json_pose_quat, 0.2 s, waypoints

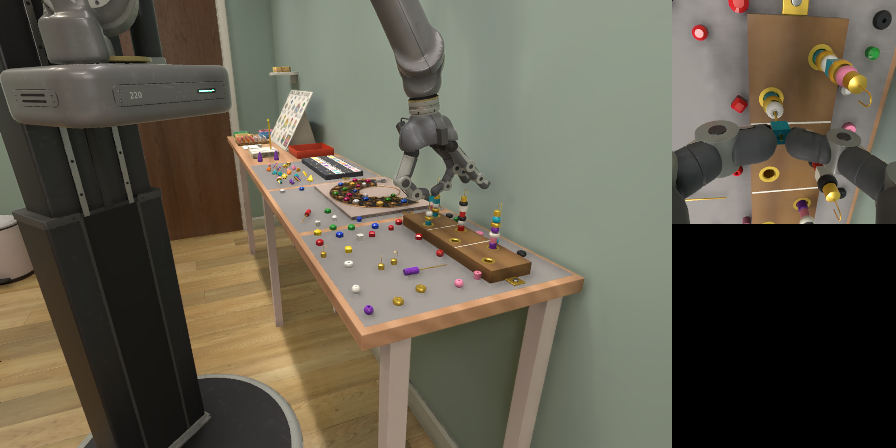R 457 408 891, 10 12 -99, 62 77 15, 5, tips 0 -17 158, 30 111 167, 0 11 160, -30 114 166. Base. Camera 693 -368 1138, -49 79 -36, 86 51 -3
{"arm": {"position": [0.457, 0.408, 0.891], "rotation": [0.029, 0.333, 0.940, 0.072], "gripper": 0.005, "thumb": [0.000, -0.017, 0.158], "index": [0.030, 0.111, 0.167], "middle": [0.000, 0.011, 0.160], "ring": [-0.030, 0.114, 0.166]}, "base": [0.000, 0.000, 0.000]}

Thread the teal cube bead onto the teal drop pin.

{"arm": {"position": [0.457, 0.409, 0.874], "gripper": 0.000, "thumb": [0.000, -0.015, 0.157], "middle": [0.000, 0.008, 0.158], "ring": [-0.030, 0.117, 0.164]}, "base": [0.000, 0.000, 0.001]}
